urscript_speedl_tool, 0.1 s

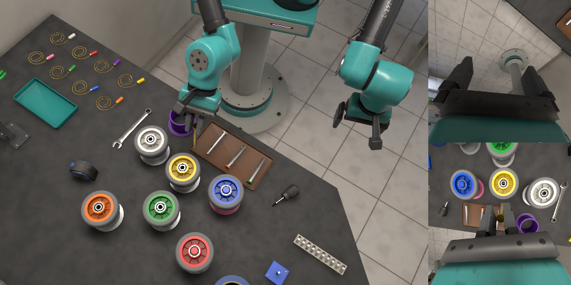R -43 817 429, -18 85 -50, -94 0 34, 18. L 381 834 444, 0 100 0, -97 0 26, 94. Camera 1032, 1 91 42, 100 -1 0

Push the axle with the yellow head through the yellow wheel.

speedl(in_tool([0.000, 0.000, 0.000, 0.00, 0.00, 0.00]), a=5) # right
rq_move(211) # right
speedl(in_tool([0.000, 0.000, 0.000, 0.00, 0.00, 0.00]), a=5) # left
rq_move(0) # left
